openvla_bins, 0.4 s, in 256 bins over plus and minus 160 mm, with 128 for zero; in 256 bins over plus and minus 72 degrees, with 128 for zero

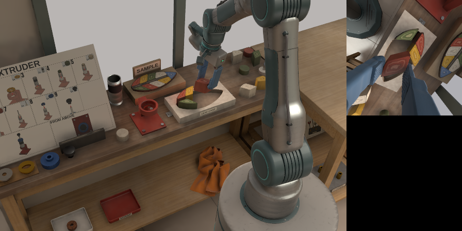R 103 -133 1483, -14 66 73, -69 -59 41, 39. Base. Camera 1049, 2 -72 -69

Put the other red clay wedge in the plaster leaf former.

121 153 137 125 143 146 77 128 128 128
